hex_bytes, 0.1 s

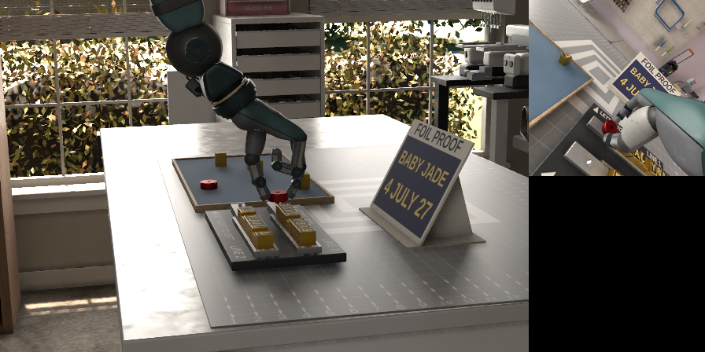R 14 293 1223, 0 100 0, 98 0 19, 11, tips 15 29 124, 15 65 125, 6 45 63. Base. Camera 348, 0 22 98, 100 2 0

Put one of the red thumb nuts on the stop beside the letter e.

800801816800800800FFF800800800800800800800800800800800800
